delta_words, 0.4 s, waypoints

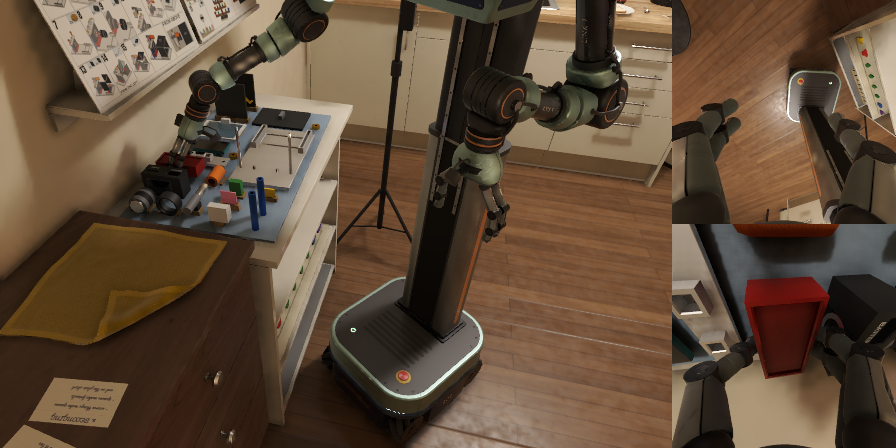R -424 732 1162, -39 91 -10, -12 -16 -98, 50, tips 0 -34 145, 12 33 146, -12 33 146. L 249 535 684, 0 100 0, -65 0 76, 100, tips 0 60 146, 12 -58 147, -12 -58 147. Base. Camera 789, 2 63 77, 100 -2 0

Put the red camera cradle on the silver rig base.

R right 115 up 96 near 54 tipaway 0 close 15t500536485i500470491m500470491 L right 1 away 1 tipaway 0 open 1t500499500i500500500m500500500 B500500500
